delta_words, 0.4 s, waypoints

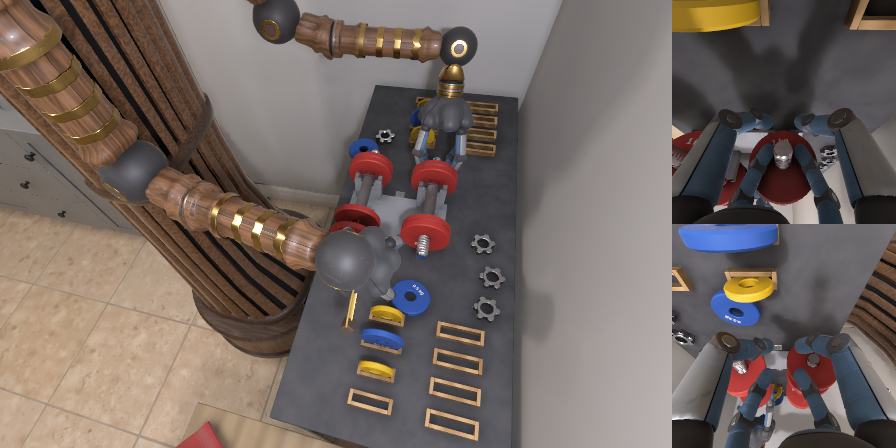R 7 702 354, 13 89 43, -52 -31 80, 50, tips 0 -35 179, 35 0 179, 0 35 179, -35 0 179. L 191 758 651, -11 89 -45, 84 32 43, 49, tips 0 34 179, 35 0 179, 0 -34 179, -35 0 179. Base. Camera 1621, -8 84 54, 100 9 0

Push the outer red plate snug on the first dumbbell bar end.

R left 54 down 49 away 24 tipaway 0 close 1t500500500i500500500m500500500r500500500 L left 1 up 1 near 3 tipaway 0 open 7t500500499i500500500m496493502r496498501 B500500500
